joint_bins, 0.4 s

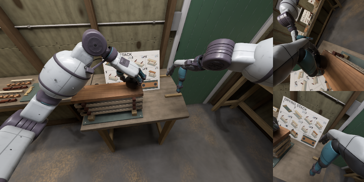R joints 128 75 -111 130 60 -56 66, 609 -270 1079, 2 16 -99, 100 4 3, 119, tips 21 -14 152, 30 128 154, 6 130 155. L joints 73 29 -42 117 80 -86 -49, 602 -29 1105, 36 -14 -92, 36 93 0, 58, tips 22 -16 153, 30 -96 155, 6 -95 155. Torso joints 500. Base. Camera 183 -9 1468, 68 -7 -73, -11 -99 0

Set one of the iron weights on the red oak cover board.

128 128 128 128 128 128 128 255 128 128 128 128 128 128 128 128 128 127 128 127 129 127 129 129 93 128 128 128 128 128 128 128 128 128 128 128 128 128
